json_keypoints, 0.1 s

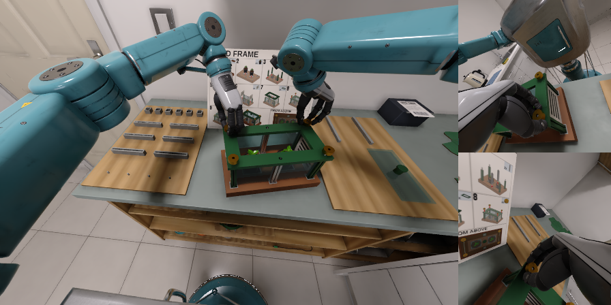R 589 -187 975, 1 0 -100, 32 -95 0, 19, tips 15 30 124, 24 61 125, 7 67 126. L 535 45 973, -1 -1 -100, 77 64 -1, 20, tips 17 -28 124, 24 -64 126, 6 -63 125. Base. Head 6 49. Camera 190 8 1257, 66 7 -75, 10 -100 0
{"right": {"points": [588.2, -187.0, 1094.8, 582.9, -168.7, 974.7, 595.3, -205.9, 974.9], "thumb": [15.2, 29.6, 123.8], "index": [24.2, 61.0, 125.2], "middle": [6.6, 66.6, 126.1]}, "left": {"points": [535.5, 46.2, 1093.2, 550.2, 57.6, 973.0, 519.3, 31.9, 973.5], "thumb": [16.9, -28.4, 124.5], "index": [24.2, -64.3, 125.5], "middle": [5.8, -63.0, 124.9]}, "base": [0.0, 0.0, 0.000], "head": [0.100, 0.851]}

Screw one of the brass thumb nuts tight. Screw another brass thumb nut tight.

{"right": {"points": [587.6, -186.4, 1093.8, 581.4, -166.4, 973.8, 594.4, -206.3, 973.8], "thumb": [15.2, 26.6, 123.8], "index": [23.2, 62.0, 125.2], "middle": [6.6, 66.6, 125.1]}, "left": {"points": [534.4, 45.8, 1092.8, 551.4, 58.9, 972.7, 517.7, 31.6, 972.8], "thumb": [15.9, -27.4, 123.5], "index": [24.2, -67.3, 125.6], "middle": [5.8, -66.0, 124.9]}, "base": [0.0, -0.1, 0.000], "head": [0.102, 0.848]}
